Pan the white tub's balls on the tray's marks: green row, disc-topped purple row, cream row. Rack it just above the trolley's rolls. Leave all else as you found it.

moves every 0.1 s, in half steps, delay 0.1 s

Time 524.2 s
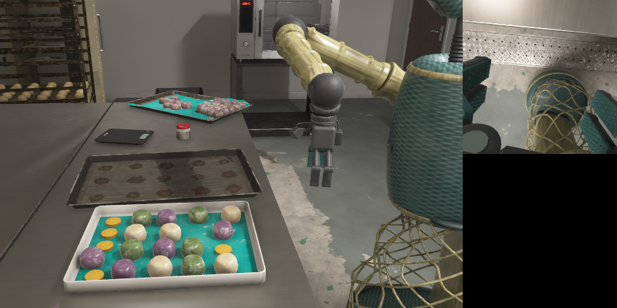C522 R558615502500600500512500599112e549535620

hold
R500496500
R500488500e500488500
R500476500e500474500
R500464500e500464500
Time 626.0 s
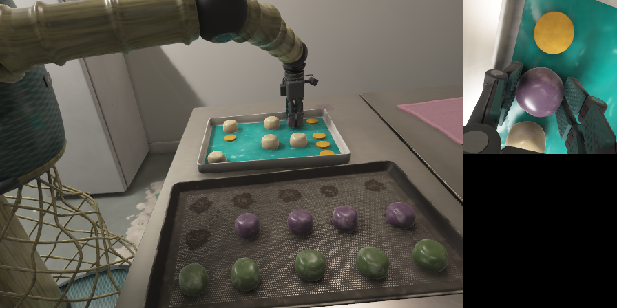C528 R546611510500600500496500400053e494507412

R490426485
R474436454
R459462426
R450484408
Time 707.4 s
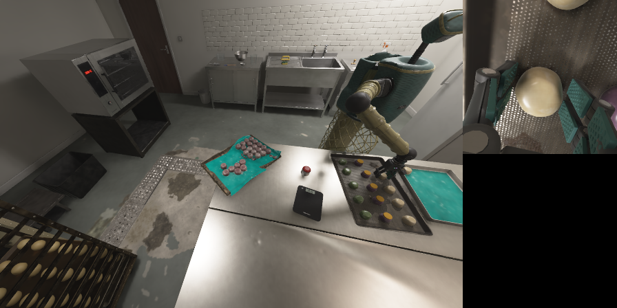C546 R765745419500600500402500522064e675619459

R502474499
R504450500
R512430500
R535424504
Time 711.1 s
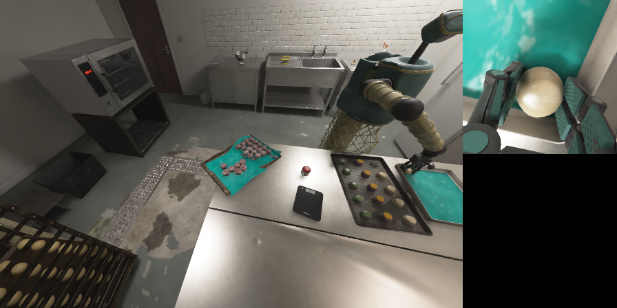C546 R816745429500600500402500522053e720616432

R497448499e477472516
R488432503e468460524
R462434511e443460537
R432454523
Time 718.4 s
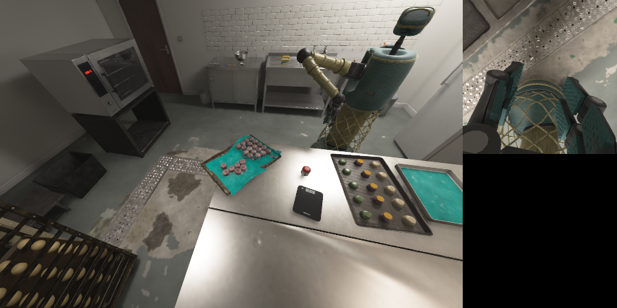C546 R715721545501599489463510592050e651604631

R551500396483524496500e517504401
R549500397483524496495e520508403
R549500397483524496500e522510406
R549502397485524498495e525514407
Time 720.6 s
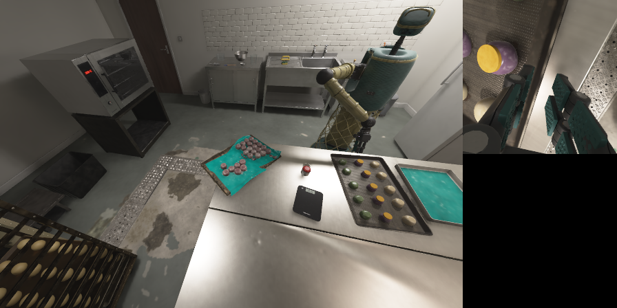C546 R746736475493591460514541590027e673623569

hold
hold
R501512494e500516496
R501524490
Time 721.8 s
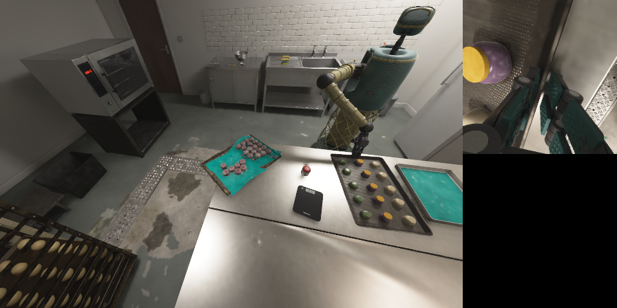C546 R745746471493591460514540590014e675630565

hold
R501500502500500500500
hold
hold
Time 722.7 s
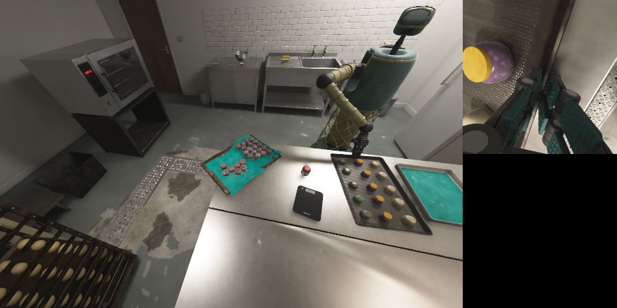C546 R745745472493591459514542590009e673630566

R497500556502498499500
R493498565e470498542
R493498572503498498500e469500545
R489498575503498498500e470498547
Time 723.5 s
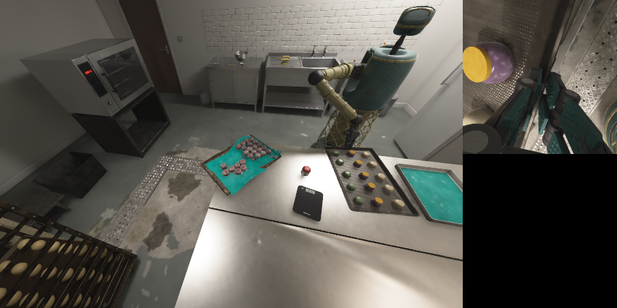C546 R741745500495591458509542590009e660629586

R476498571502494499500
R471498572502494499500
R468498571502492499500
R464498567503492501500
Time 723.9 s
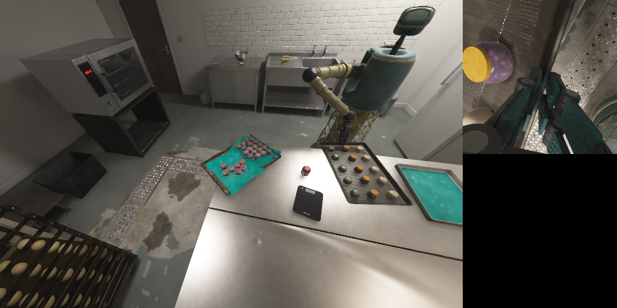C546 R735745516498591458503542591009e653628602

R459498563503490501500e477482577
R452498560503490501500e479482584
R447498556503488501500e484476580
R443498549503486501500e487470578
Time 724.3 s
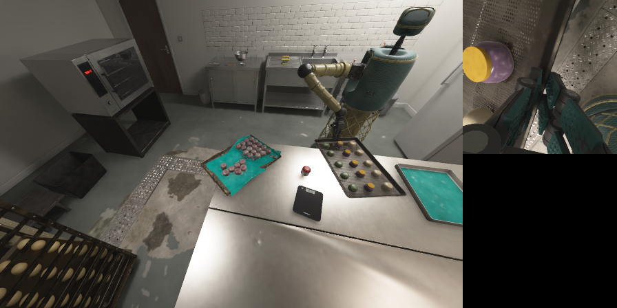C546 R726745529503591458495542591009e648624620

R439498542503486501500e493466572
R433498536501484502500e500458561
R429498529502482503500e505452546
R426498522502482503500
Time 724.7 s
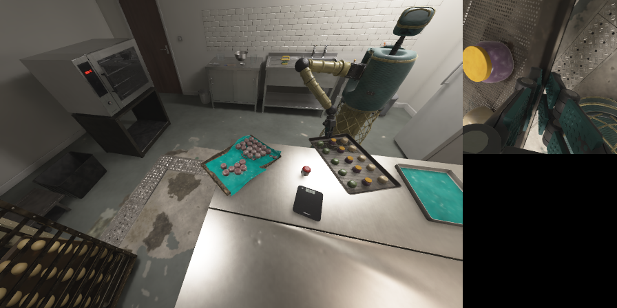C546 R712745538509591459484542589009e648616635

R427500514502480503500
R428500509502480503500
R437500504503484505500e529422456
R445500498503486505500e529436452
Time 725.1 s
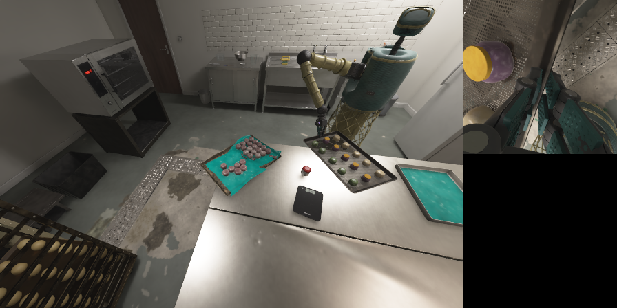C546 R696745540515591460471542586009e653600632

R453500496503488505500
R466502498502490503500e554426397
R479504496502492503500e567428377
R482500494503492505500e575438377
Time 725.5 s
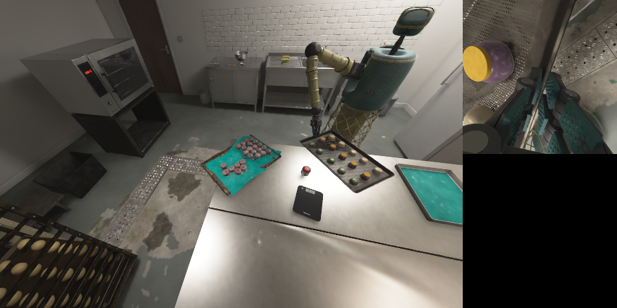C546 R688745540519590461465543583009e665584611

R478498495e566456401
R478498495501494506500e542478442
R479498496500494504500e526488465
R482498497500494504500
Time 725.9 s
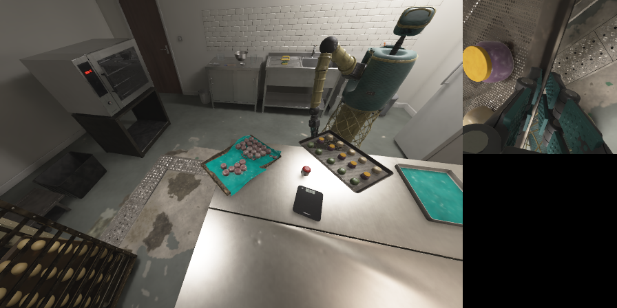C546 R684746539519591463462542582009e675578595

R486498497500494504500
R485498498500494504500e510496489
R472498493500490504500e520496471
R449498486500482504500e535500446
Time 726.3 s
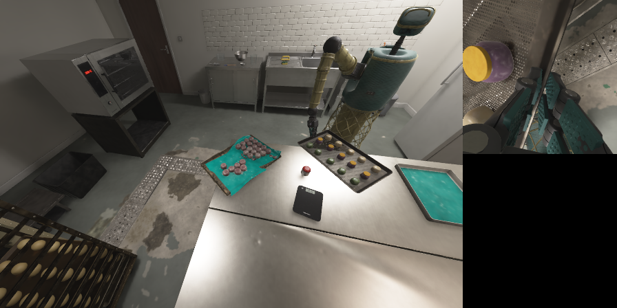C546 R680745539520591463459542581009e680577587

R434498480500476504500
R432498476500474504500
R430498475500474507500
R429498473500474507500
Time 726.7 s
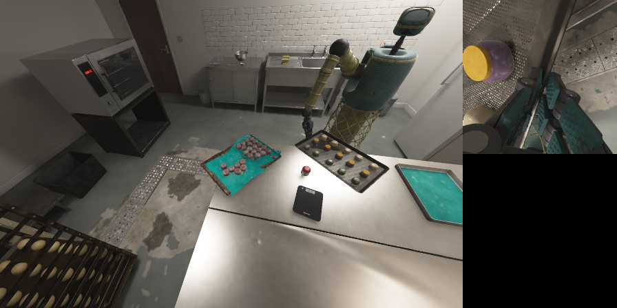C546 R668745535526591467450542575009e686580577

R430498470499474506500e506530468
R433498468499474506500e501534471
R436498469497476507500e496534479
R439498469497478507500e493534485
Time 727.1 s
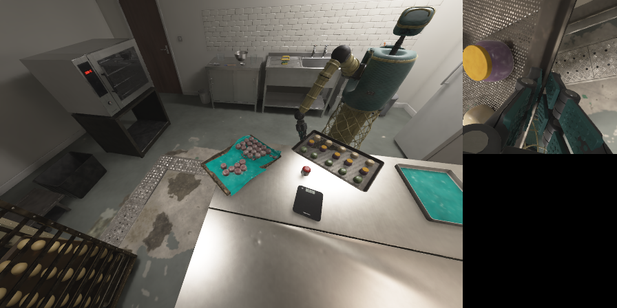C546 R651745528531591473436541565009e687589567

R446498472497480507500e491532489
R456498478496482505500e493526493
R469498484496486505500
R480498491497490507500
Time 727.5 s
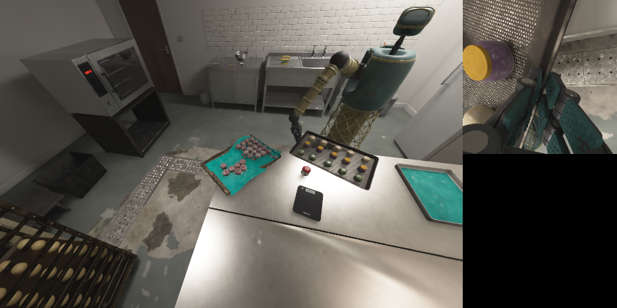C546 R640745522534591476429542557009e686597564

R490498495497492507500
hold
hold
R498498501
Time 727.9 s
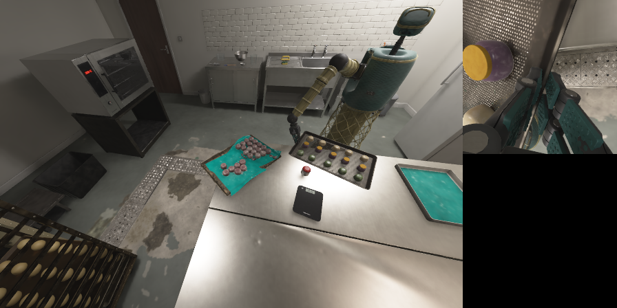C546 R639745521534591477428541556009e686597564

hold
R497498502
R491498505
R486498511
R480498517
R479498520
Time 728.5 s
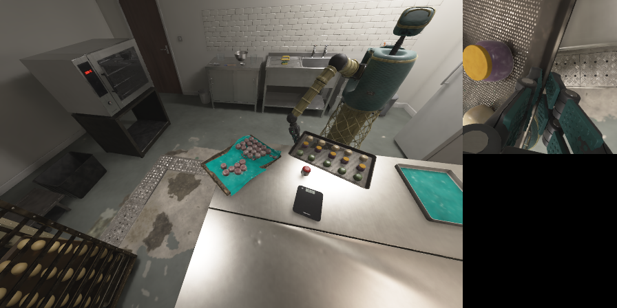C546 R637745522534591477428541555009e685598565

R483498518
R488498512
hold
hold
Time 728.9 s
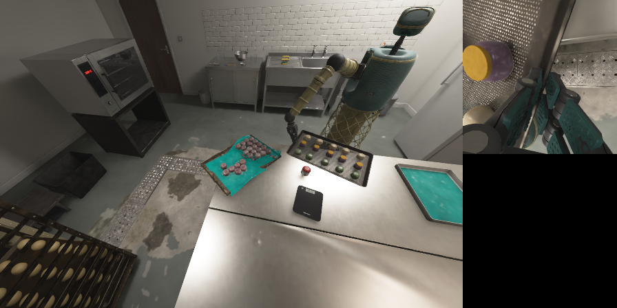C546 R633745525534591476427541555008e683598567

hold
R501498502498498504514
hold
hold
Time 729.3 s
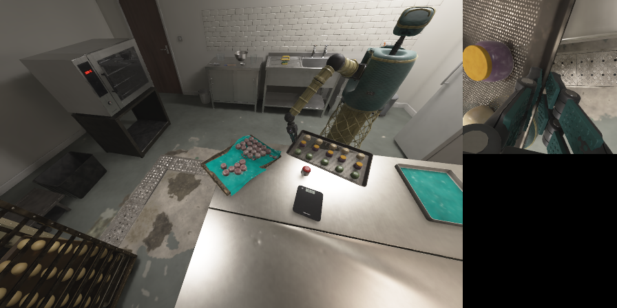C546 R633745525533591476427541555013e683598567

R502500499500498500500
hold
hold
hold
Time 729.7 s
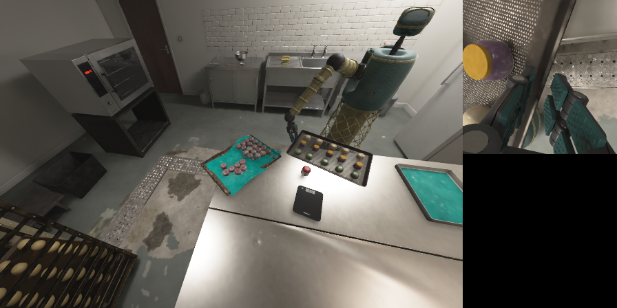C546 R633745525533591476426541554023e682598567

hold
hold
R502500499
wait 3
R499486503500500500503
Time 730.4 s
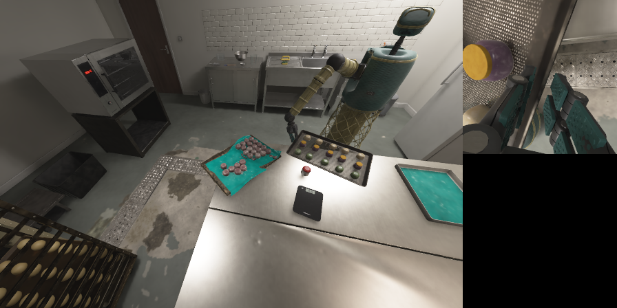C546 R633745525533591476426541553023e682598567

R494472506498500501509
R496454505495502503500e507462515
R504444500490504504503e508446525
R520448487481508507500e499436548
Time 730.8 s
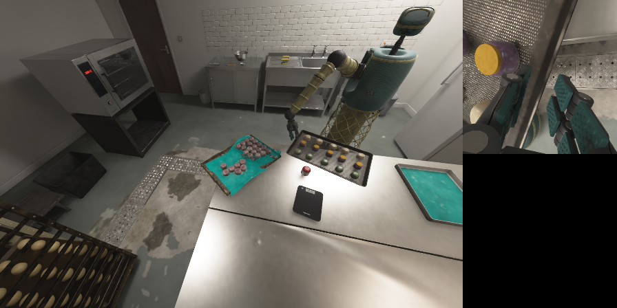C546 R633737525531591472426542553034e684590571

R538462477470510509504e481440573
R546470472466512509500
R548470471466512509504
R550470471466512509500e444478623
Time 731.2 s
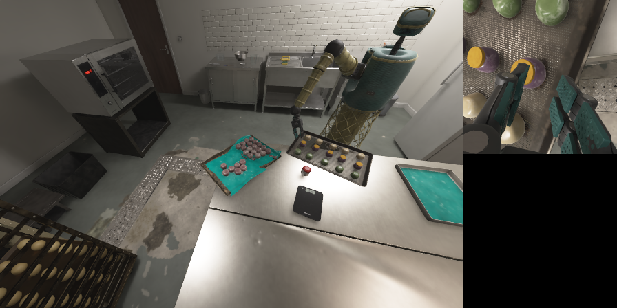C546 R642730520522584450427548549042e677579590

R553470472465512508504e441496623
R553472475466510506500e443512614
R547476478468510505500e446526603
R544478480470510504504e449538597
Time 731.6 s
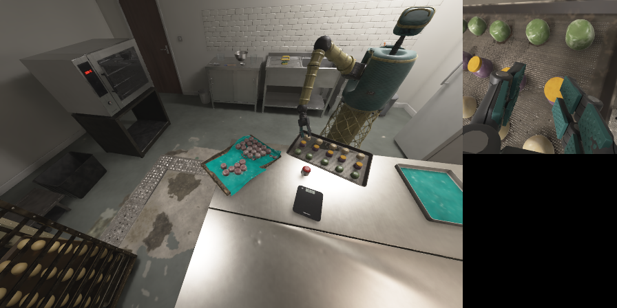C546 R653723514513570429428555542046e666580613

R546480483473508505500e461538573
R549478484472508503505e481522530
R554476481467510504500e498508489
R560476480465510505506e500510474
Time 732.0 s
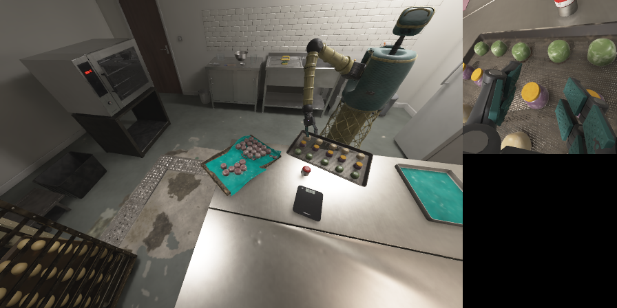C546 R664719511506553415429562534055e661585621

R565478484464510503500
R565478488463510501506
R567480491462510500500
R572480491462510500507
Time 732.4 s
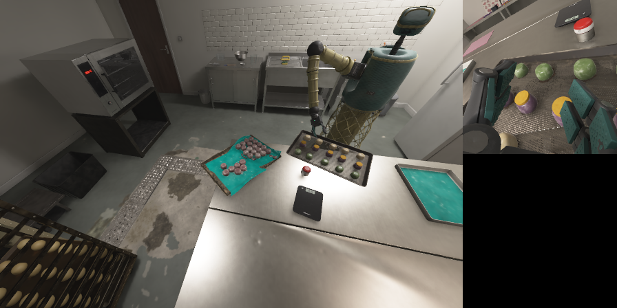C546 R677714508498530404430568523067e660590616

R576484498461510498500e473576486
R578486501462508495504e472588484
R580490507463508492500
R583494513463508490500
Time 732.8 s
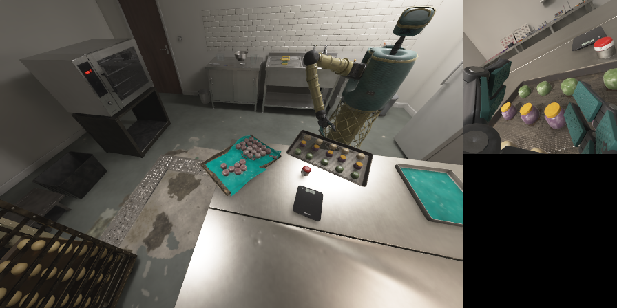C546 R694710508491504400434574509078e655607611

R587502519464508487500
R588506526465508484500
R589514534467508480500
R585522539469508477500
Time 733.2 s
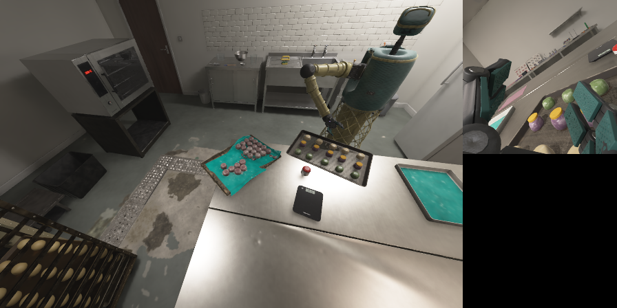C546 R712712514482482403443582495078e652630603

R582532546472508473500
R575542550475510471500
R566552551481512469500
R556560550483514468500
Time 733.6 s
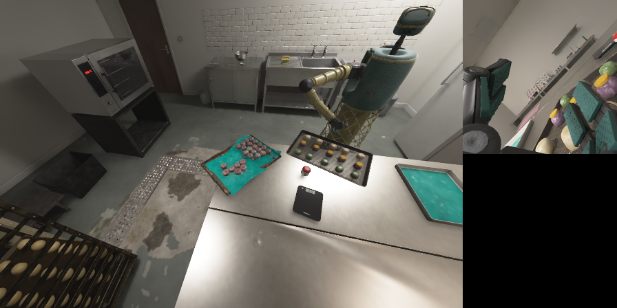C546 R728720524469471409460590485078e656659596

R541562543485514472500
R528562534490514476500e519624528
R518562526492514479500e516628561
R506570517490516483500e521630569
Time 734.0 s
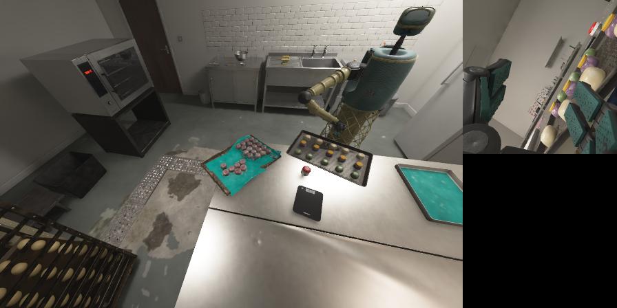C546 R734734531453472416476595481078e661687601

R496574505489516486500e530618564
R493560497489514490500e527588547
R492538495492508495500e519552528
R495520496496504498500e508524514
